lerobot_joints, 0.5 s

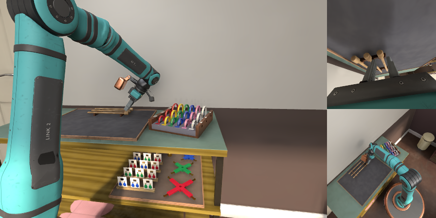R joints 33 9 107 37 79 -118, 652 -224 58, 18 59 -79, -96 30 0, 29. Camera -340 -292 314, 95 -13 -27, -14 -99 -3
{"j1.pos": 32.8, "j2.pos": 9.3, "j3.pos": 107.0, "j4.pos": 37.3, "j5.pos": 78.5, "j6.pos": -118.2, "grip.pos": 26}

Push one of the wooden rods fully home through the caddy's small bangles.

{"j1.pos": 32.8, "j2.pos": 9.8, "j3.pos": 107.9, "j4.pos": 37.4, "j5.pos": 77.3, "j6.pos": -119.2, "grip.pos": 26}
